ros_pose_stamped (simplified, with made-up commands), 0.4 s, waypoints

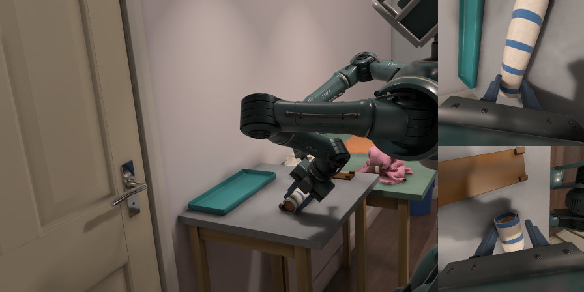R 388 -100 38, -36 10 -93, -93 0 36, 59. L 382 112 32, 64 -10 -76, -77 0 -64, 40. Base. Camera -193 1271 570, 56 -79 -27, -83 -55 -10
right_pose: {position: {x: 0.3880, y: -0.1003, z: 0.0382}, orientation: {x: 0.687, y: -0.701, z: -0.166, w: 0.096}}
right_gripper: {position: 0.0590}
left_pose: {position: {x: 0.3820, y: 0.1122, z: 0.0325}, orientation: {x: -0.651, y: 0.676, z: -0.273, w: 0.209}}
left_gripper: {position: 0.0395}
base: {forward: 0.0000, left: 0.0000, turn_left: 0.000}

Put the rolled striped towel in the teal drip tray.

right_pose: {position: {x: 0.3915, y: -0.1006, z: 0.0466}, orientation: {x: 0.694, y: -0.704, z: -0.138, w: 0.065}}
right_gripper: {position: 0.0612}
left_pose: {position: {x: 0.3827, y: 0.1118, z: 0.0332}, orientation: {x: -0.653, y: 0.683, z: -0.262, w: 0.197}}
left_gripper: {position: 0.0279}
base: {forward: -0.0003, left: 0.0004, turn_left: 0.000}
